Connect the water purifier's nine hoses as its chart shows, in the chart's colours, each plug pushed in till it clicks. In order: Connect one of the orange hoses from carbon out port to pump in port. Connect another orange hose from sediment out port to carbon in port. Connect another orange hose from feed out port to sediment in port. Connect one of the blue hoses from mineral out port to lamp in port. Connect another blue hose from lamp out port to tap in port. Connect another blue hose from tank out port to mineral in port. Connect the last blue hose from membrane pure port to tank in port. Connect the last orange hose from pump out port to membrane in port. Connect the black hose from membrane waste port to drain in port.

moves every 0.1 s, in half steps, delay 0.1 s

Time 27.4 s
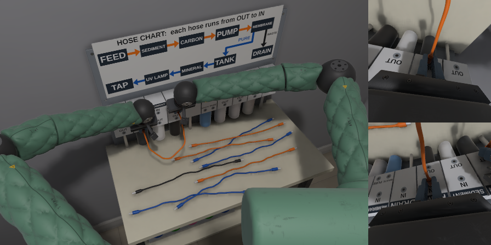C545 R489712477481584551406500465012e623645441 L451727464484589542406500465011e384630353

hold
R495498522 L494498523
R495498522
hold
R496498517505500504500 L494498521507500501500
R501496508503500503500 L498498509504500501500
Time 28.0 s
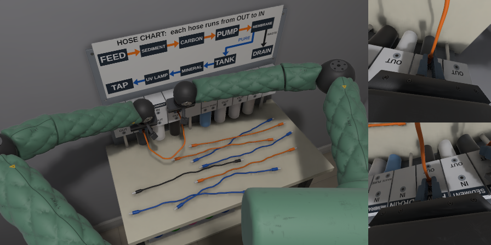C545 R489712477482585550406500465012e622645441 L451727464485590540406500465011e384630353

R504496498499500502500 L503498497503500500500
R507496495 L504496495e502498501
hold
R505496497
hold
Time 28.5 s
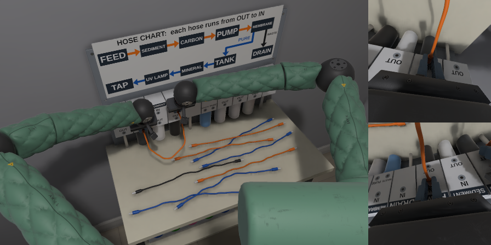C545 R489712477481585549406499465012e624644441 L451727464485590540406500465011e384628352

R505496497500500500511 L503496497500500500511
hold
hold
L503496497
R503494497 L503494497
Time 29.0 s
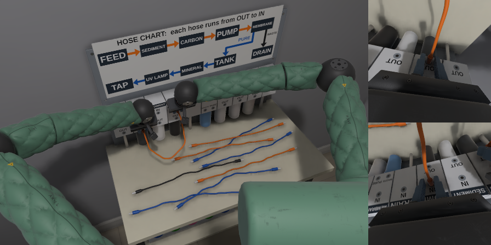C545 R489711477481585549406499465023e624644440 L451727464485590540406500465022e384628352

R505482491 L505482491
R513470484500504500500e500486497 L510466485502498501500
R534468486500514500500 L522454479502488501500
R558476498500522500500 L539450477502480501500
R583492515500528500500 L556454481502474501500
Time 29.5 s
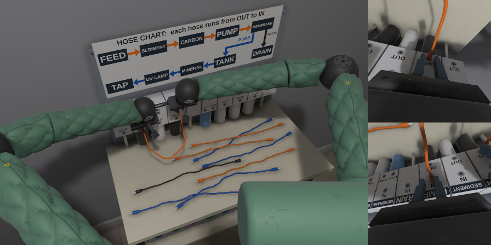C545 R494706475485585550404500472023e629639439 L454720460483590540408500460022e385623351

R598506528500532500514 L569460484502470501514e555470550
R601518531498532499500 L573466487502468501500e561470555
R601522531498534499500 L573468487502468501500e566472556
R601524528500534500500 L574472485500468500500
R599526527500534500500 L575472486500468500500
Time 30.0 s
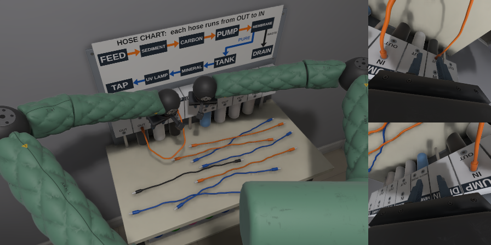C545 R520710483501585552400500502037e645642435 L473710456471589535424500435036e401613362

R595528526500532500500 L576478489502468501500
R596532524498534499500e539524490 L576484489502468501500
R598536522498534499500e537522489 L573492492502468501500
R593536521500534500500e537526489 L569500497502470501500
R595538520500534500500e537532489 L564512500499470502500
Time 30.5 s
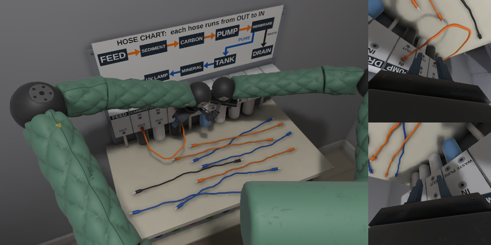C545 R547720490516586549406499533037e659648431 L493707454461588525447501415036e420609376

R590536519500532500500e532528490 L557522505500470500500
R591536517500532500500 L548536511502470501500
R591538515500532500500 L540548514502470501500
R590542513498532499500 L532558518502470501500e562550553
R589544511498532499500 L522566520502470501500e559556551
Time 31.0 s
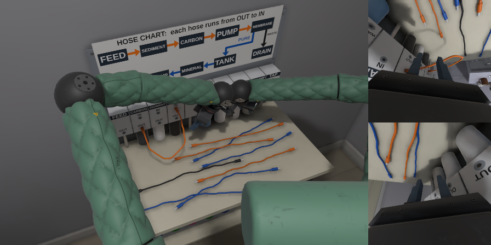C545 R573731496530586541420499560037e671654426 L508717458454588513474500404036e438616389

R592544507500534500500 L515576523500468500500
R586546505499532502500 L510576523500468500500
R589548505500534500500e523526488 L504582524500466503500
R586546502500534500500 L501580524500468503500
R577542500500530500500 L499576520502472501500
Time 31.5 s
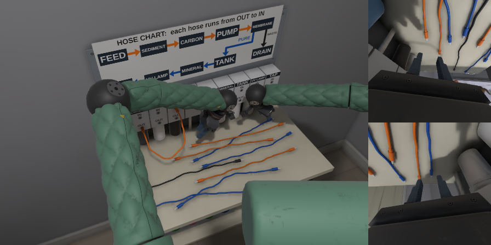C545 R598745498541587528443500582037e681661420 L511739465450587497505500400036e449633400

R565534499500526500500 L496564517502476501500
R545522498501518498500 L497544513500482500500
R532516498501512498500 L497530507501488498500
R514506499500506500500 L499512502501494498500
R504498498 L498500499
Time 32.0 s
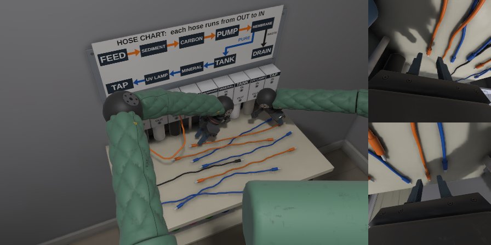C545 R612754499545587520460500592037e685665417 L511753469451587488523500403036e452644403

hold
hold
hold
hold
R497496497
R493494497 L498498496
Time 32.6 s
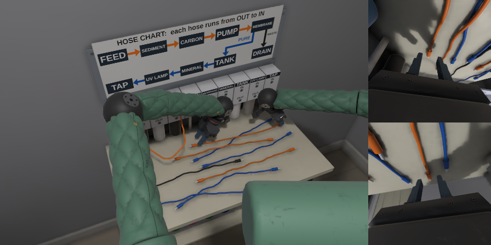C545 R613754499545587520460500592037e685665417 L511753469452587488523500403036e452644403

hold
L497496497
hold
hold
R514510501500506500489 L485512496502496501489e509520508
R526524503501510498500 L474528494502492501500e507526508
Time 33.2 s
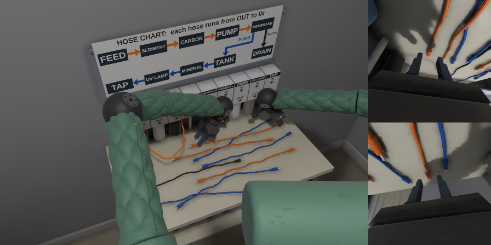C545 R612754499545587520460500592037e685665417 L510753469452587488524500403036e452644403

R519526502 L481530495e508532509
R506522499 L494524498e511534509
R500514497 L500514497500500500500e515530510
R498506496 L500506497e514526509
hold
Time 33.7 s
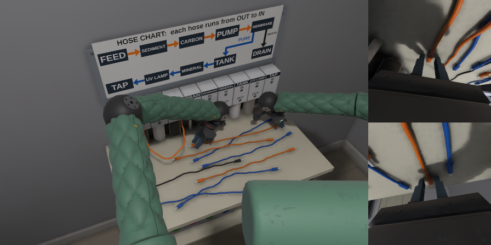C545 R616761500547586518464500593026e685667418 L507761469451586487527500404025e451647404

L497498497
R498498499500500500474 L497498497500500500474
hold
hold
hold
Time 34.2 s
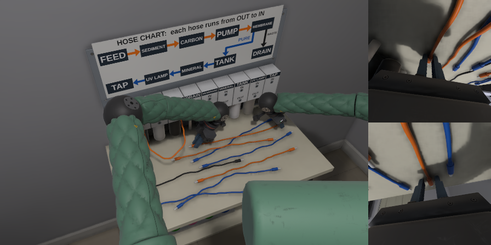C545 R616761500547586518464500593012e684667418 L507761469451586487527500404011e451648404

hold
hold
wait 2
R497480500500496500500 L498480499503504500500
R495460503502492501500 L500458500503508500500
R488440508503488503500 L500434500504512501500
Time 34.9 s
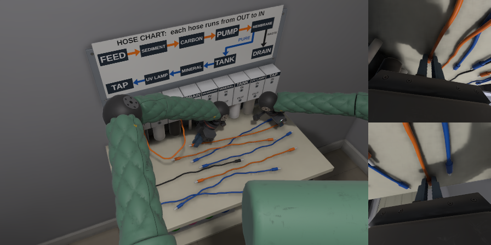C545 R615757501546587520461499592012e685666417 L507757469451586489524501403011e451644403

R480428512504482501500 L500418500504518501500
R460420514504474501500 L500404497504524501500
R442416515503470503500e479470514 L501394496507528501500
R427424505503468503500e473470517 L503398490508530499500
R414432492505466504500e473476517 L503404484507532501500
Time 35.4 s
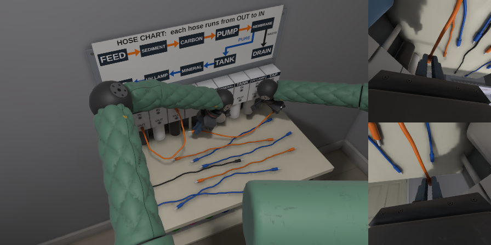C545 R603737504538587533440495580012e684658417 L508731469450586506501508400011e445626396

R407444481503466503500 L502416478507532501500
R402452475503468503500 L500424474506530499500
R397458468503470503500 L495436471504530498500e474460471
R398462464503470503500 L490444471504528498500
R399464462500470503500 L484448472503528500500
